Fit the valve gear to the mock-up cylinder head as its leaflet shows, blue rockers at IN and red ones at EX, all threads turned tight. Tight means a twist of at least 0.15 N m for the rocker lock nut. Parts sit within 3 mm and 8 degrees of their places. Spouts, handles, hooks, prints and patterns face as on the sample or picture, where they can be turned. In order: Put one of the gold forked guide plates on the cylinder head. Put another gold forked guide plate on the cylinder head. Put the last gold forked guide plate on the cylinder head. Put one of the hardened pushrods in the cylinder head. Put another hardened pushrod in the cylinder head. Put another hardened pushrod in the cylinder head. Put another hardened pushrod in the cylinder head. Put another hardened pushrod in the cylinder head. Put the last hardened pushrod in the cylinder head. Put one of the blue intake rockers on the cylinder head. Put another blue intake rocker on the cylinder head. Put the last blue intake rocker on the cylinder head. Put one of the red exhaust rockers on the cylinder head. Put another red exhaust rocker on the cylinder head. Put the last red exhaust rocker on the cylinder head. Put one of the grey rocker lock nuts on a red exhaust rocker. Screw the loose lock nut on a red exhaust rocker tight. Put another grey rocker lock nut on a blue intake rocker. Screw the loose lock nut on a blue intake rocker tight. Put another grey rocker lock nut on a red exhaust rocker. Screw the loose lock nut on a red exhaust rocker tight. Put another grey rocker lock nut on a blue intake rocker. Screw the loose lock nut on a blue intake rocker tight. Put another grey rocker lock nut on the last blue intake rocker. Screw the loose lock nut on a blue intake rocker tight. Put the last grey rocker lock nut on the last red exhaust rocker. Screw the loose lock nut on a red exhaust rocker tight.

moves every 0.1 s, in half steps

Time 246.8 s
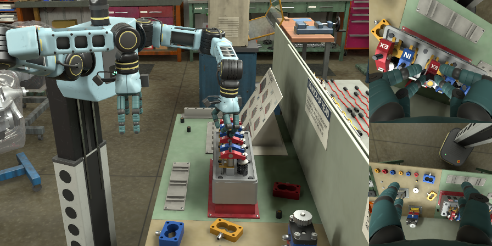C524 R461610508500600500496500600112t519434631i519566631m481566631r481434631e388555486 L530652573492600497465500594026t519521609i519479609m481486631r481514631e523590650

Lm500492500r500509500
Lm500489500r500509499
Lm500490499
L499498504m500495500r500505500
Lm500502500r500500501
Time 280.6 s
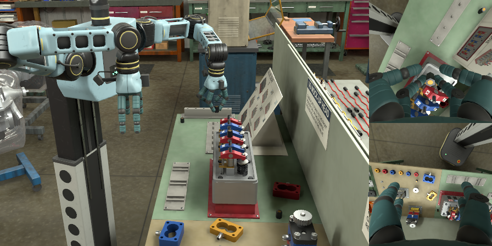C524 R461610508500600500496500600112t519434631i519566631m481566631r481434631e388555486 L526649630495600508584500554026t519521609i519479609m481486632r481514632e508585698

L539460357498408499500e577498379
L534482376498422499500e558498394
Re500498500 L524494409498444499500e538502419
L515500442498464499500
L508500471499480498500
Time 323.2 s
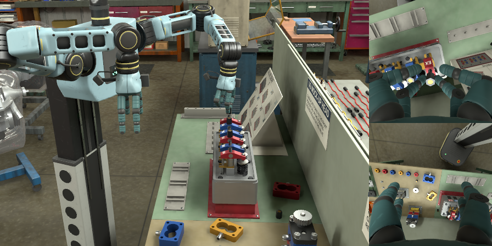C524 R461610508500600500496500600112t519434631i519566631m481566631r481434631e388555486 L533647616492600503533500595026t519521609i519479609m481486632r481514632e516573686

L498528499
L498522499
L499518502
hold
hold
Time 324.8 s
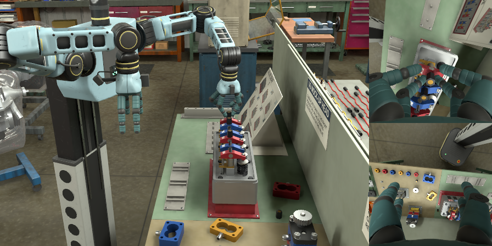C524 R461610508500600500496500600112t519434631i519566631m481566631r481434631e388555486 L537651619499600508599500513026t519521609i519479609m481486632r481514632e516574685

L520502495500664500500m500504498r500495498
L519502491500664500500m500505497r500493497
L516502488501664498500m500507496r500491496
L513500483501664498500m500509496r500488495e499498502
L507500481501662498500m500511497r500487495e499496502
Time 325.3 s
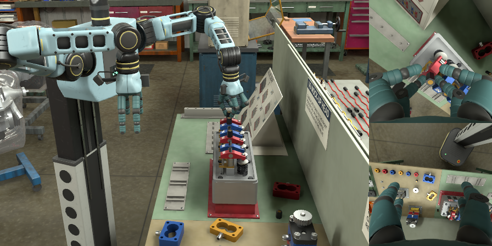C524 R461610508500600500496500600112t519434631i519566631m481566631r481434631e388555486 L541651617507600504555500416026t519521609i519479609m481486631r481514631e516574685

L502500480501662498500e500496500
L498500479500662500500
L492500479500662500500
L487500482498662499500
L484500483498662499500
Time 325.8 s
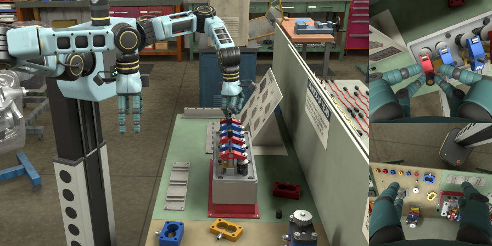C524 R461610508500600500496500600112t519434631i519566631m481566631r481434631e388555486 L541651612507600496449500414026t519521609i519479609m481485632r481514631e516574685

L481500488498662499500m500503499r500498500e500502500
L478500491500662500500m500505499r500497500e500498500
L476500495499662502500m500507498r500495499e501498498
L475502501499662502500m500510497r500492498e500502500
L476500505499662502500m500512496r500490497e502506499
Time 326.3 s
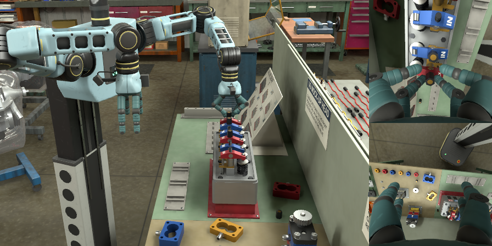C524 R461610508500600500496500600112t519434631i519566631m481566631r481434631e388555486 L537651610499600492400500507026t519521609i519479609m481485632r481514632e516575685

L476500510500660500500m500514496r500489496e503506497
L480502513500644500500e504506495
L484502512500622500500e501500498
L489500509499582502500
hold
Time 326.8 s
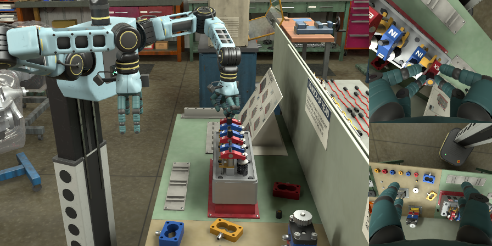C524 R461610508500600500496500600112t519434631i519566631m481566631r481434631e388555486 L534651612493600496446500584026t519521609i519479609m481486632r481514632e516575685

hold
hold
hold
L496502501500500500500
hold
Lm500492500r500508500
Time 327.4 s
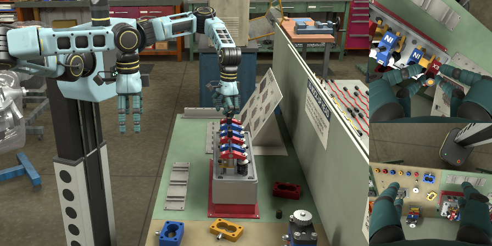C524 R461610508500600500496500600112t519434631i519566631m481566631r481434631e388555486 L534651613493600496453500588026t519521609i519479609m481486632r481515632e516575685

Lm500489500r500511500
Lm500490499r500510499
L499498502m500495500r500504500
Lm500501499r500498499
Lm500503500r500496500
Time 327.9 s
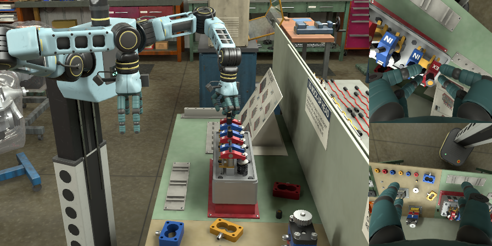C524 R461610508500600500496500600112t519434631i519566631m481566631r481434631e388555486 L533651613492600496453500588026t519521609i519479609m481477632r481523631e516575685

Lm500504499
Lr500498500
hold
hold
L499498498500470500500
L502496494500438500500
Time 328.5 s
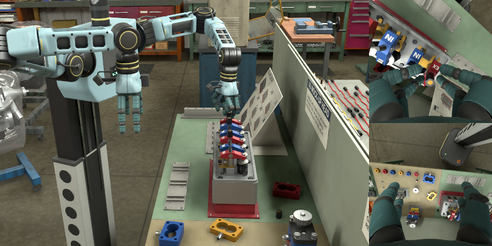C524 R461610508500600500496500600112t519434631i519566631m481566631r481434631e388555486 L534651612493600496447500585026t519521609i519479609m481480631r481520631e516575685

L507496490500398500500
L513496489500370500500
L517498490500352500500e500494500
L521498493500342500500e500490500
L523498498501340498500
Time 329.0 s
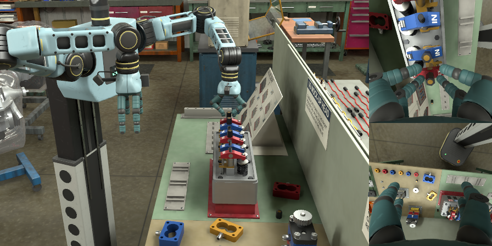C524 R461610508500600500496500600112t519434631i519566631m481566631r481434631e388555486 L537651610498600492400499510026t519521609i519479609m481480631r481520631e516575685

L522500504500338500500
L520500510501340498500
L516498515499340498500
L513498518501340498500e500494500
L510498522501338498500e501494498
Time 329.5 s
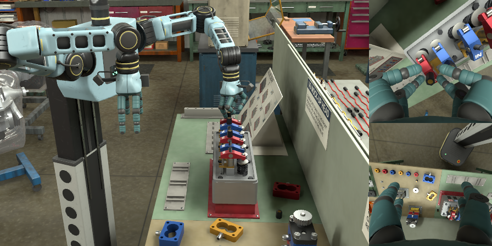C524 R461610508500600500496500600112t519434631i519566631m481566631r481434631e388555486 L541651612507600495446500416026t519521609i519479609m481480631r481520631e516574685

L505500524500338500500e501494496
L501500525501338498500e500494500
L497498524501340498500
L491498524501340498500
L486500521500340500500
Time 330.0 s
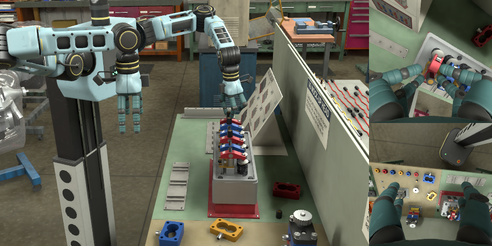C524 R461610508500600500496500600112t519434631i519566631m481566631r481434631e388555486 L541651617508600504551500414026t519521609i519479609m481480631r481520631e516574685

L480500519500338500500e501498498
L477500514500338500500
L476498510500340500500
L476498503502340501500
L475500499502340501500
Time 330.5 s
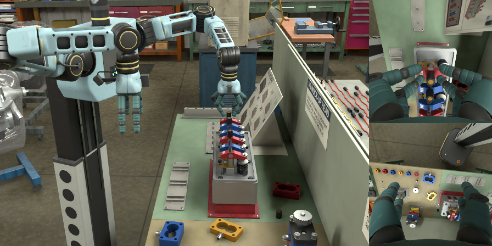C524 R461610508500600500496500600112t519434631i519566631m481566631r481434631e388555486 L537651619500600508600500507026t519521609i519479609m481480631r481520631e516574685

L475500493500338500500e504502493
L478500489500342500500e501496496
L482500489500358500500
L487500488500382500500
L492498491500422500500
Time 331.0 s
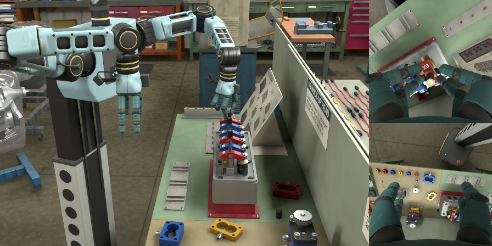C524 R461610508500600500496500600112t519434631i519566631m481566631r481434631e388555486 L533651617493600505550499587026t519521609i519479609m481480631r481520631e516574685

L495498496
hold
hold
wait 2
Lm500509500r500491499
hold
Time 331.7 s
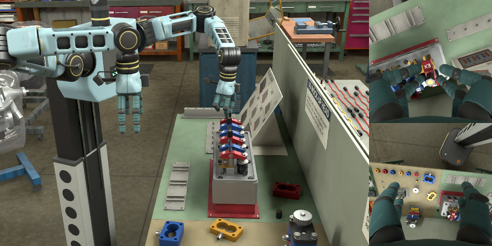C524 R461610508500600500496500600112t519434631i519566631m481566631r481434631e388555486 L533651617493600504540499592026t519521609i519479609m481482631r481519631e516574685

Lr500492500
Lm500507500r500494500
Lm500510499r500490499
Lm500513497r500487497
Lm500516495r500485496
Lm500517493r500483493
Lm500516493
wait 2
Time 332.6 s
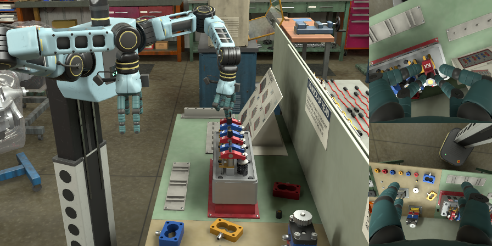C524 R461610508500600500496500600112t519434631i519566631m481566631r481434631e388555486 L533650617493600504540499592026t519521609i519479609m481486633r481514633e516574685

L501502504499528502500
L504502509499562502500
L508502515500602500500
L512502516500632500500e501498498
L517502513500650500500e501496496
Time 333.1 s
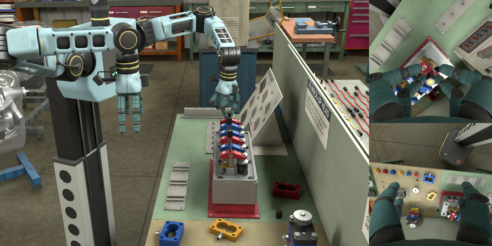C524 R461610508500600500496500600112t519434631i519566631m481566631r481434631e388555486 L535651619495600507581500558026t519521609i519479609m481486633r481514633e516574685

L520502510500658500500e501492496
L524502505500662500500
L523502500500662500500
L523502494501664498500
L520502489501662498500
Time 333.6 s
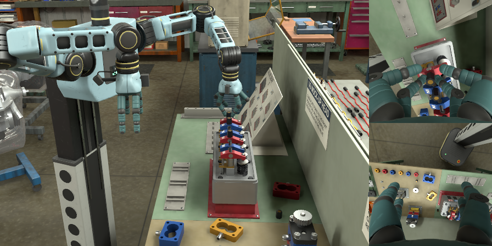C524 R461610508500600500496500600112t519434631i519566631m481566631r481434631e388555486 L540651619504600507589500454026t519521609i519479609m481486633r481514633e516574685

L515500484501662498500e501496496
L512500481501662498500
L506500479501662498500
L502502478500662500500
L497502476500662500500
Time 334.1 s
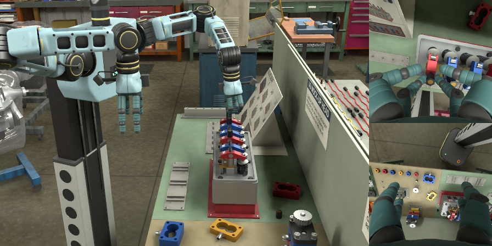C524 R461610508500600500496500600112t519434631i519566631m481566631r481434631e388555486 L542651615508600500499500400026t519521609i519479609m481486633r481514633e516574685

L490502476500662500500e503500497
L485500479498662499500e500498500
L482500482498662499500
L479502488498660499500
L476500491498660499500
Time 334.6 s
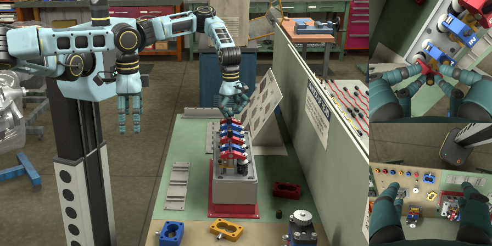C524 R461610508500600500496500600112t519434631i519566631m481566631r481434631e388555486 L540651610504600493410500456026t519521609i519479609m481486633r481514633e516574685

L474502497499660502500e502506501
L472502502499660502500e500500500
L475502507499662502500e500498500
L476502512500658500500
L481500515500642500500
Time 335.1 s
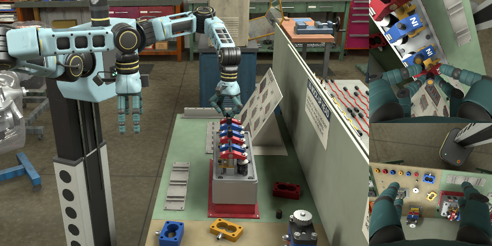C524 R461610508500600500496500600112t519434631i519566631m481566631r481434631e388555486 L535651611495600494420500560026t519521609i519479609m481486633r481514633e516575685

L485500515500618500500
L490500512499578502500
hold
hold
hold
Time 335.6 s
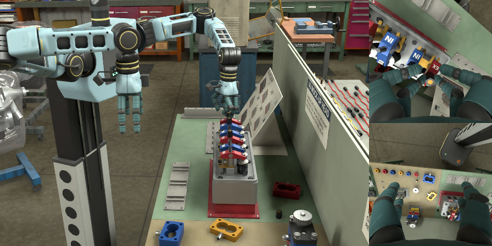C524 R461610508500600500496500600112t519434631i519566631m481566631r481434631e388555486 L533651612492600496452500588026t519521609i519479609m481486633r481514633e516576685

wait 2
Lm500492500r500507500
Lm500489500r500511500
hold
Lm500495499r500506499
Lm500501499r500499499
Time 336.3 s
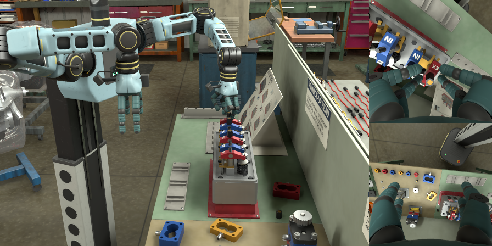C524 R461610508500600500496500600112t519434631i519566631m481566631r481434631e388555486 L533651613492600496452500588026t519521609i519479609m481476632r481523632e516576685

Lm500504499r500497499
Lr500497499
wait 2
L501498498500472500500
L506498493500440500500
L509498490500400500500e501492498
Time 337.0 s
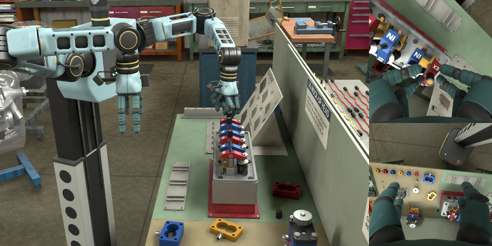C524 R461610508500600500496500600112t519434631i519566631m481566631r481434631e388555486 L534651612493600495443499582026t519521609i519479609m481480632r481520631e516576685

L513498489500372500500
L517498490501354498500
L521500493501348498500
L521500500501344498500
L522500504498344499500e500494500
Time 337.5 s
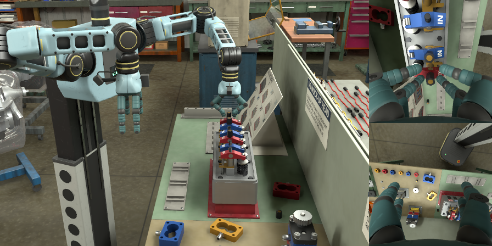C524 R461610508500600500496500600112t519434631i519566631m481566631r481434631e388555486 L537651610500600492400500501026t519521609i519479609m481480632r481520631e516575685

L520498510498342499500
L519498514498342499500
L513500518500342500500
L511500520501344498500e501496496
L506500523501344498500e501494496
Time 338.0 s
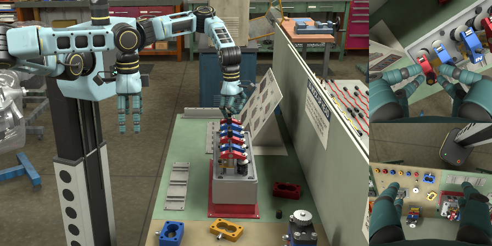C524 R461610508500600500496500600112t519434631i519566631m481566631r481434631e388555486 L541651613507600495452499412026t519521609i519479609m481480632r481520631e516574685

L502498523501344498500e502494494
L497498524500342500500e501496496
L491498524500342500500
L487500523500342500500
L484500518502344501500
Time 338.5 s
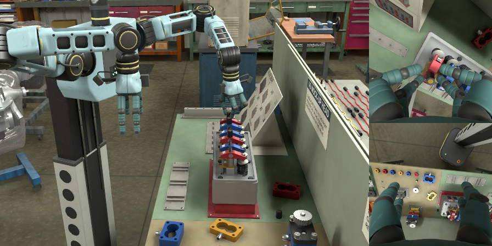C524 R461610508500600500496500600112t519434631i519566631m481566631r481434631e388555486 L541651617507600504554499416026t519521609i519479609m481480632r481520631e516574685

L481500515502344501500e504502493
L478498510502344501500e504500493
L476498505500342500500e501494496
L475498501500342500500
L474500497500342500500
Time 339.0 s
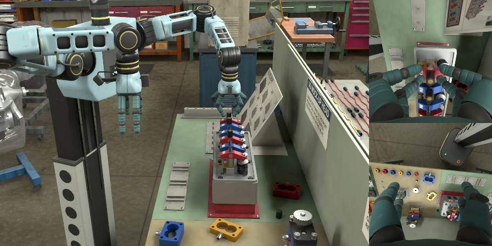C524 R461610508500600500496500600112t519434631i519566631m481566631r481434631e388555486 L537651619500600508600500508026t519521609i519479609m481480632r481520631e516574685

L477498493502346501500
L480500490502362501500
L486500490500386500500
L492500493500424500500
hold
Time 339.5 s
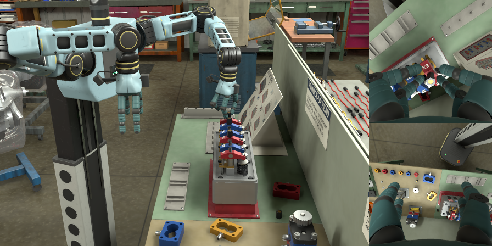C524 R461610508500600500496500600112t519434631i519566631m481566631r481434631e388555486 L534651617493600505557500582026t519521609i519479609m481480632r481520631e516575685

hold
L498498501
hold
hold
Lm500509499r500491500
hold
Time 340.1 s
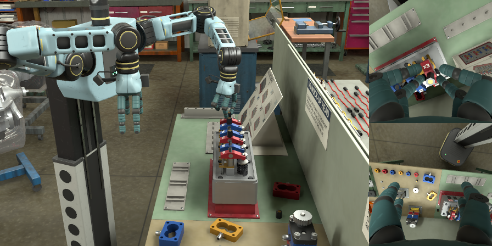C524 R461610508500600500496500600112t519434631i519566631m481566631r481434631e388555486 L533651617493600505551500586026t519521609i519479609m481481632r481519631e516575685

hold
Lm500506499r500493499
Lm500510499r500490498
Lm500512498r500487497
Lm500513497r500486496
Lm500516494r500484494
Lm500517493r500482493
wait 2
L501502504500528500500
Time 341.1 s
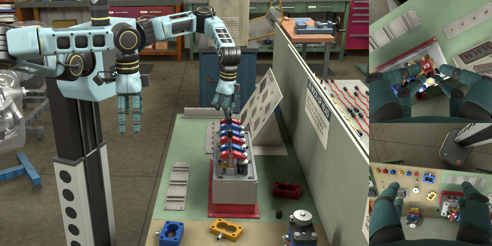C524 R461610508500600500496500600112t519434631i519566631m481566631r481434631e388555486 L533650617493600505551500586026t519521609i519479609m481486633r481514633e516575685

L504502509500560500500e501492496
L509502513500600500500
L513502512500628500500
L518502511500646500500
L521502508500654500500
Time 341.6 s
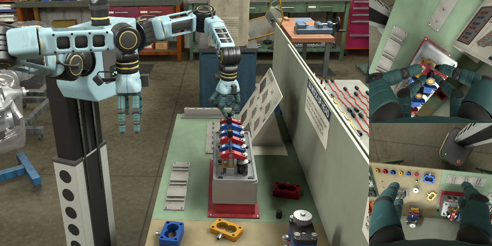C524 R461610508500600500496500600112t519434631i519566631m481566631r481434631e388555486 L536651619497600508592500540026t519521609i519479609m481486633r481514633e516574685

L522502502500658500500e501496496
L521502498500660500500
L521502492500660500500
L518502489501658498500
L515502484501658498500
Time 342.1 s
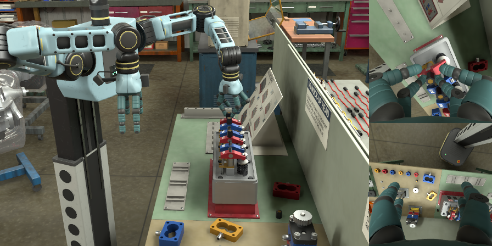C524 R461610508500600500496500600112t519434631i519566631m481566631r481434631e388555486 L540651618505600506578500438026t519521609i519479609m481486633r481514633e516574685

L510502480501658498500e500496500
L506502479500660500500
L500502477500660500500
L496502478500658500500m500504497r500496497
L490502478498658499500m500505496r500494496e500500500
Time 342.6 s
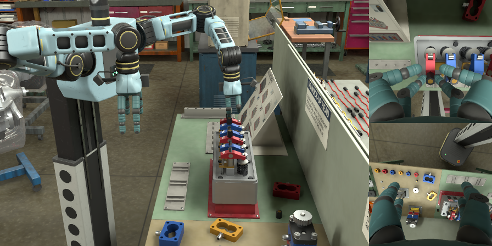C524 R461610508500600500496500600112t519434631i519566631m481566631r481434631e388555486 L542651614508600499482500402026t519521609i519479609m481486633r481514633e516574685

L485502481498658499500m500506496r500493496
L482500482498658499500m500510495r500489495
L479498488498658499500m500514494r500487494
L478498491498658499500m500516494r500484494
L476498497498658499500e499500502
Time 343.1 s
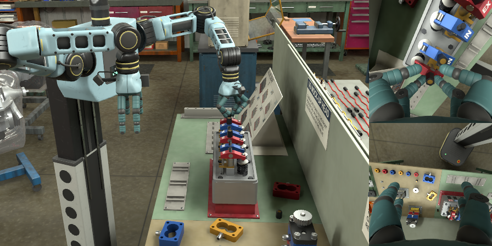C524 R461610508500600500496500600112t519434631i519566631m481566631r481434631e388555486 L539651610503600492405500470026t519521609i519479609m481485631r481514631e516575685

L474498503499656502500
L475498507500656500500
L478500510500654500500
L482500513500638500500
L486498513499616502500
